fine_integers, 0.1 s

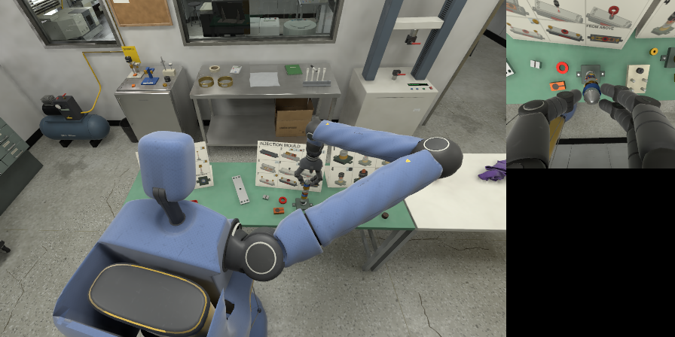R 633 -353 1019, 1 -1 -100, 13 -99 1, 31, tips 0 -27 177, 15 26 178, -15 26 178. Base. Camera -201 -302 2012, 64 19 -74, 25 -97 -3
63349,-35326,101948,31279,1997,171,3074,0,-2714,17651,1517,2596,17816,-1517,2622,17779,0,0,0

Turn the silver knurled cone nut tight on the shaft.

63224,-35471,101896,30142,8447,121,2467,0,-2315,17551,1517,2296,17716,-1517,2349,17781,0,-1,-2
